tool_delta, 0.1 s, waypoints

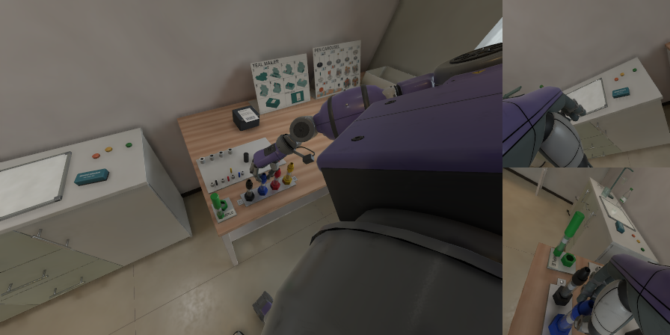R 45 479 358, 1 100 0, -100 1 -4, 15, tips 15 31 124, 24 62 125, 6 61 125, -10 41 58. L -469 133 18, 0 100 0, 71 0 -71, 96, tips 15 12 123, 21 -106 124, 4 -106 125, -13 -107 122. Base. Head -45 50. Camera 578, 0 77 64, 100 0 0

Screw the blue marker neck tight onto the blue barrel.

R500500500500500533486t503523492i498486495m500488495r500501498 L500500500500500500500 B500500500 E501500
